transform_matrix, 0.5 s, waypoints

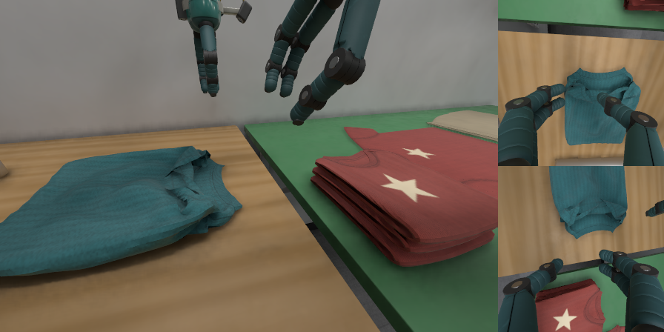R 410 -47 194, 18 34 -92, 95 17 25, 53, tips 0 -35 146, 12 35 146, -12 35 146. L 577 75 186, -3 -1 -100, -97 -26 3, 47, tips 0 33 145, 12 -32 146, -12 -32 146. Base. Head 0 30. Camera 196 0 222, 87 0 -50, 0 -100 0
right matrix: -0.248 0.951 0.184 0.410 0.924 0.175 0.340 -0.047 0.292 0.254 -0.922 0.194; gripper: 0.053; thumb: 0.000 -0.035 0.146; index: 0.012 0.035 0.146; middle: -0.012 0.035 0.146
left matrix: 0.257 -0.966 -0.027 0.577 -0.966 -0.257 -0.010 0.075 0.003 0.029 -1.000 0.186; gripper: 0.047; thumb: 0.000 0.033 0.145; index: 0.012 -0.032 0.146; middle: -0.012 -0.032 0.146
base: 0.000 0.000 0.000
head: 0.000 0.523

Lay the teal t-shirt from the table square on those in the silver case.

right matrix: -0.260 0.955 0.144 0.376 0.933 0.210 0.292 0.062 0.248 0.210 -0.946 0.097; gripper: 0.054; thumb: 0.000 -0.036 0.146; index: 0.012 0.035 0.147
left matrix: 0.269 -0.950 -0.159 0.593 -0.963 -0.266 -0.041 0.135 -0.003 0.164 -0.986 0.097; gripper: 0.048
